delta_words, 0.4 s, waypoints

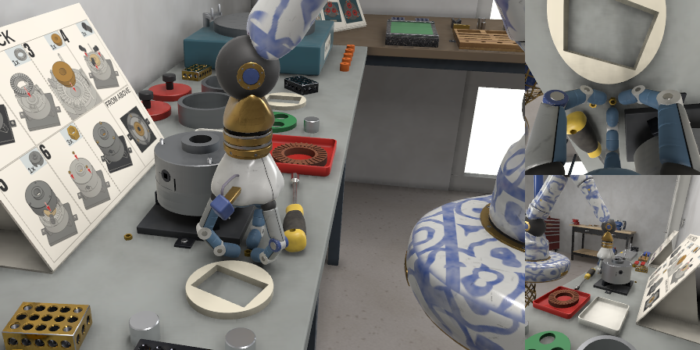R -17 424 658, 0 100 -1, -68 0 74, 20, tips 0 -18 132, 16 9 133, -16 9 133. Base. Camera 426, 0 42 91, 100 0 0

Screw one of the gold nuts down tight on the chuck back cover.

R down 1 tipaway 0 close 9t500505500i496498500m504498500 B500500500
